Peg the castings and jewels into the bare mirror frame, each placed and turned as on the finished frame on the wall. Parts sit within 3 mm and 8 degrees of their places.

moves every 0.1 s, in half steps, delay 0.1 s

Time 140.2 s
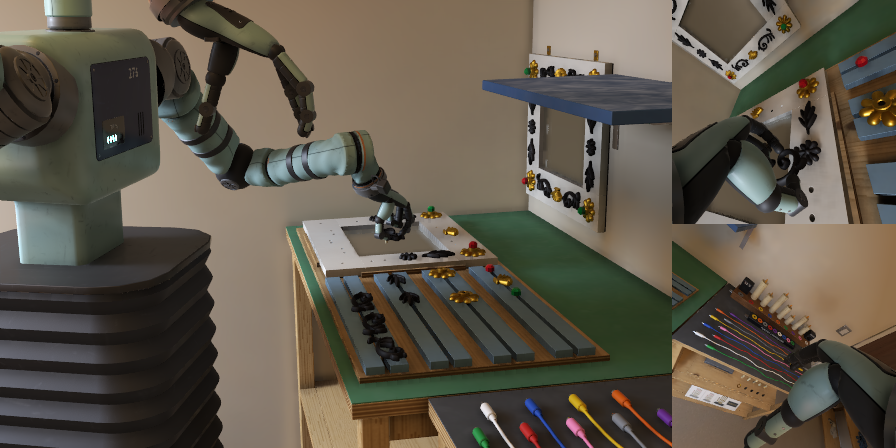C514 R480526447500600500598500479081t513490603i518589604m503590605e384483441 L528608648498600498427498431019t513483591i514440592m505462553e449571674

L549498602
L548498604
L549498602
L549498600501502496500
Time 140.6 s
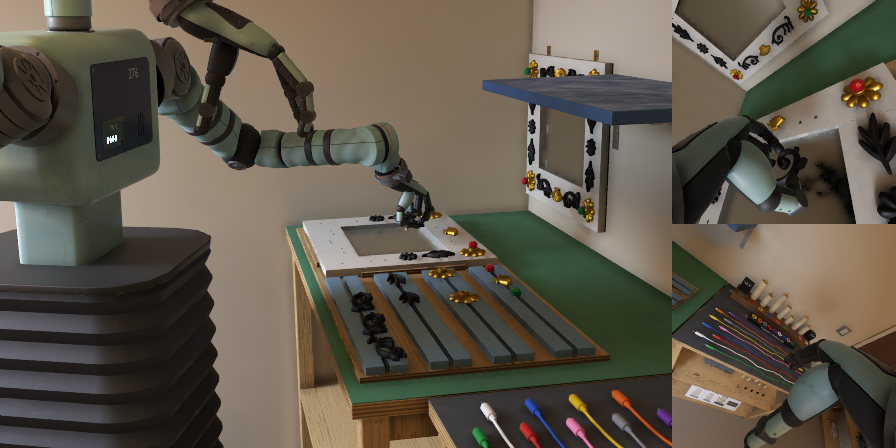C514 R480526448500600500598500479081t513490603i518589604m503590605e384483441 L539608671499600498427498431019t513483591i514440592m505462553e452563678

L549498602
L547500599
L543510590
L536520575
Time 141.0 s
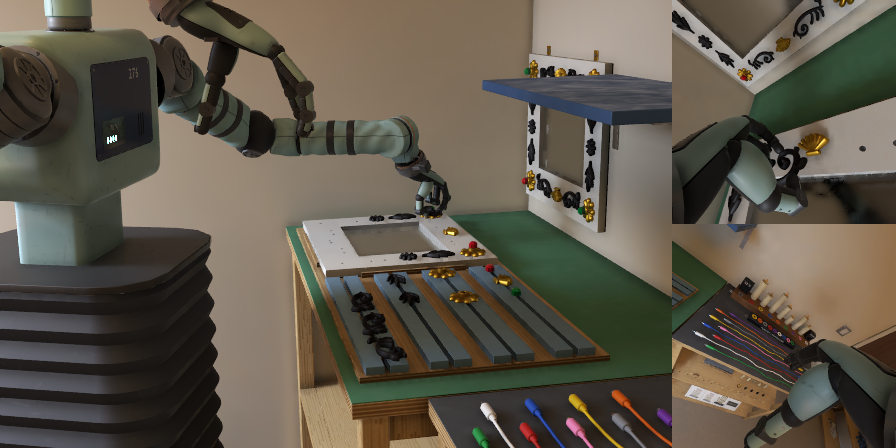C514 R480526448500600500598500479081t513490603i518589604m503590605e384483441 L551608693500600498427498432019t513483591i514440592m505462553e460558677

L520528543
L505530515502500498500
L500520502
hold
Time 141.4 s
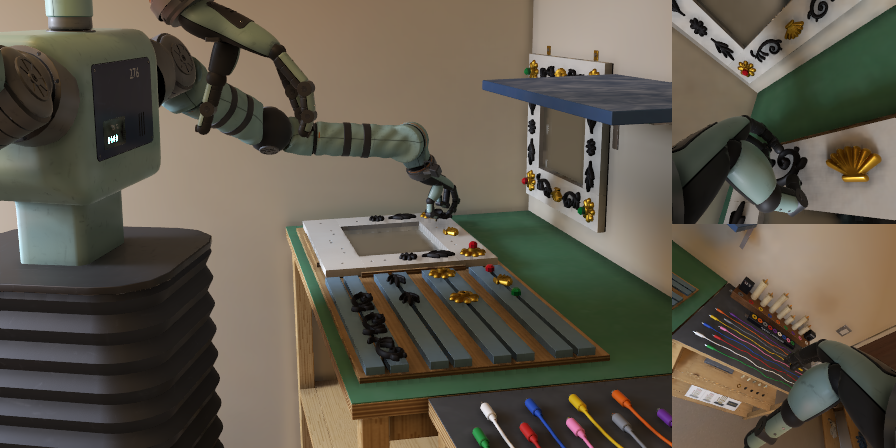C514 R480526448500600500598500479081t513490603i518589604m503590605e384483441 L555614701500600498427499432019t513483591i514440592m505462553e465558673

hold
hold
hold
hold
L498496498
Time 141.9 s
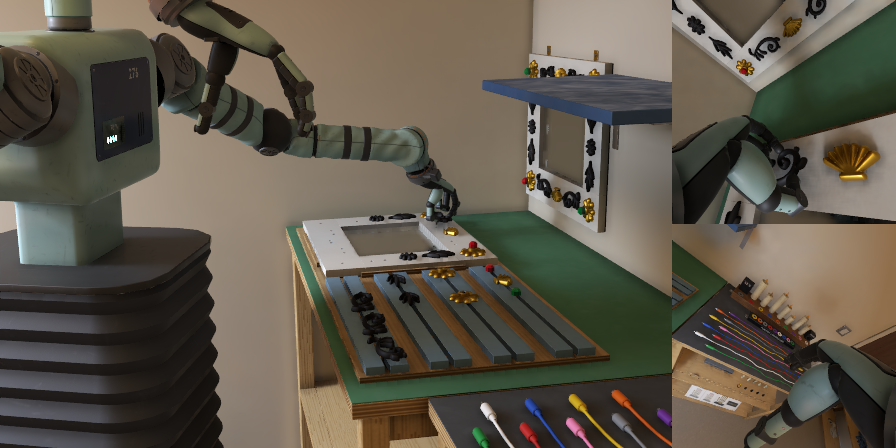C514 R480526448500600500598500479081t513490603i518589604m503590605e384483441 L555614701501600499427499432019t513483591i514440592m505462553e465558673

L499496496
hold
hold
hold
L498500500
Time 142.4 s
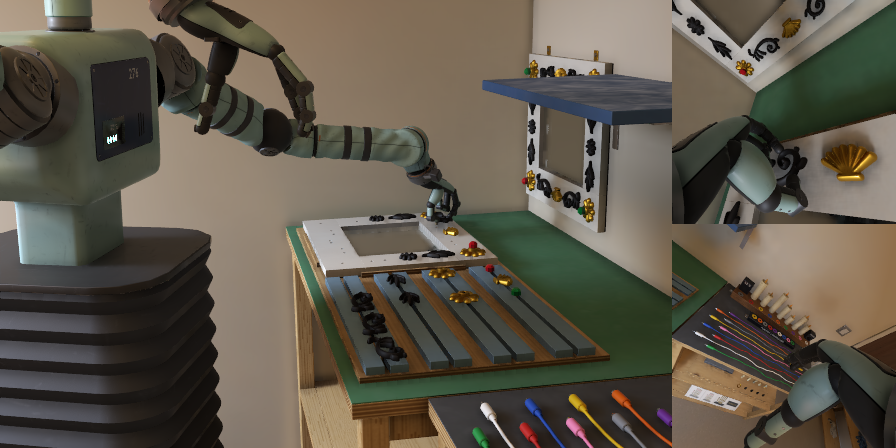C514 R480526448500600500598500479081t513490603i518589604m503590605e384483441 L555614701501600499427499432019t513483591i514440592m505462553e465559673

L498502500498500500500
hold
L498498500
hold
hold
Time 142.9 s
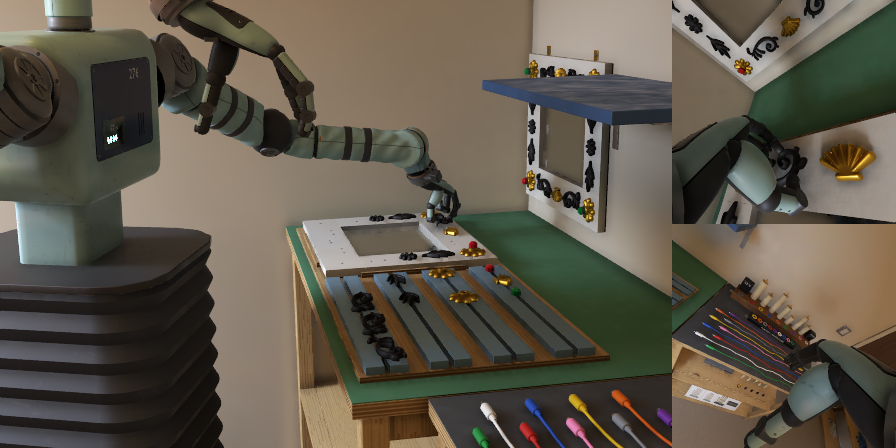C514 R480526448500600500598500479081t513490603i518589604m503590605e384483441 L555615701501600498427499432019t513483591i514440592m505462553e465559673

L496498499
hold
L498500500
L498502500
hold
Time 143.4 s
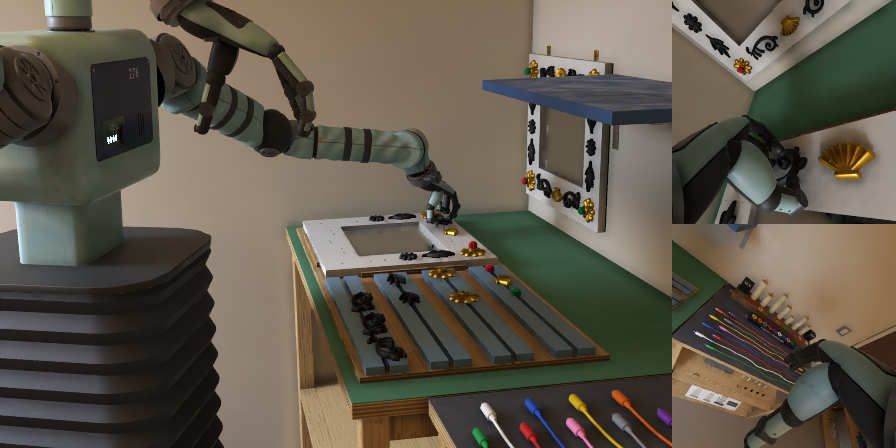C514 R480526448500600500598500479081t513490603i518589604m503590605e384483441 L555616700501600498427499432019t513483591i514440592m505462553e465559673

hold
hold
L498500500
L498502500
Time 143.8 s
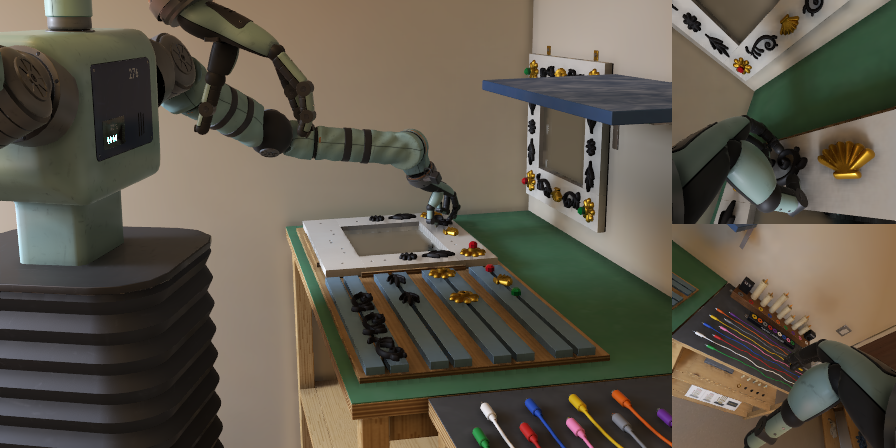C514 R480526448500600500598500479081t513490603i518589604m503590605e384483441 L555616701501600498427499432019t513483591i514440592m505462553e465559673

hold
Lt502487495i502510497
hold
hold
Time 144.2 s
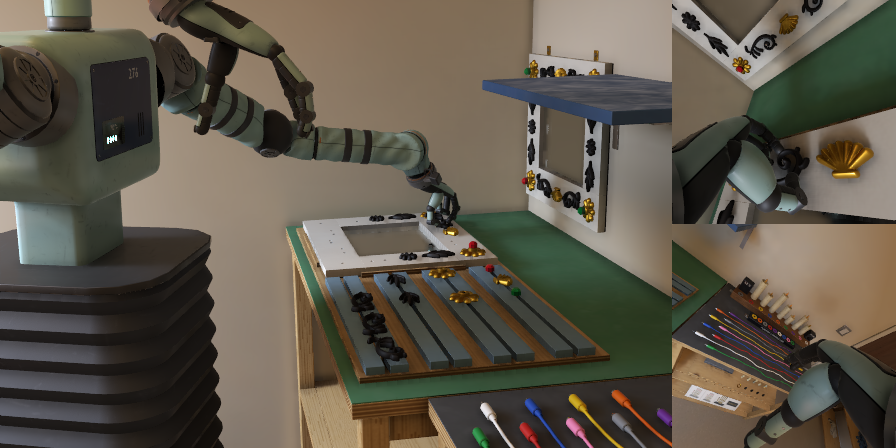C514 R480526447500600500598500479081t513490603i518589604m503590605e384483441 L555616700500600498427499432016t514481590i515441591m505462553e466559672

L500494500
L500490500
L500488500
L500486500
